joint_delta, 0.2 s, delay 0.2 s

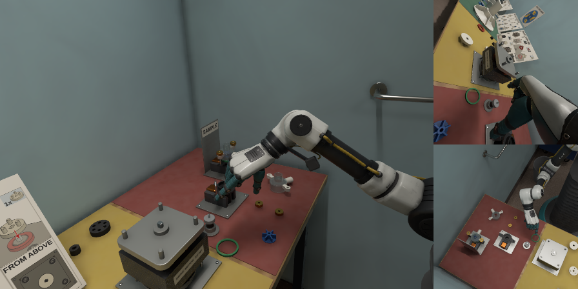R joints 15 19 111 48 -78 -52, 520 -223 140, 37 0 -93, 49 85 20, 72, tips 15 -12 123, 16 105 124, 6 44 74, -10 40 66, -22 39 60. Torso joints 373. Base. Camera 232 261 526, 53 -75 -40, -83 -55 -7

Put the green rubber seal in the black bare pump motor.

R504471492488492465499t500500500i500500500m500499501r500500500l500500500 B500500500
